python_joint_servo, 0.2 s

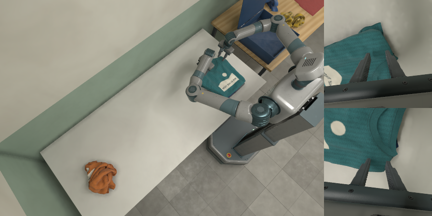R joints 78 36 -96 99 78 -79 -24, 601 -177 903, 0 0 -100, 100 -2 0, 43. L joints 67 20 -80 91 69 -92 158, 607 47 903, 0 0 -100, 100 -2 0, 43. Torso joints 802. Base. Camera 172 893 2425, 26 -23 -94, -67 -75 -1
right.servo_j([1.359, 0.620, -1.677, 1.727, 1.359, -1.372, -0.417])
right.gripper.move(0.043)
left.servo_j([1.173, 0.342, -1.394, 1.593, 1.197, -1.610, 2.760])
left.gripper.move(0.043)
torso.move(0.802)
base.move(0.000, 0.000, 0.000)

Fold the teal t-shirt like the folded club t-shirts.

right.servo_j([1.336, 0.615, -1.685, 1.706, 1.341, -1.350, -0.451])
left.servo_j([1.152, 0.338, -1.404, 1.577, 1.177, -1.589, 2.777])
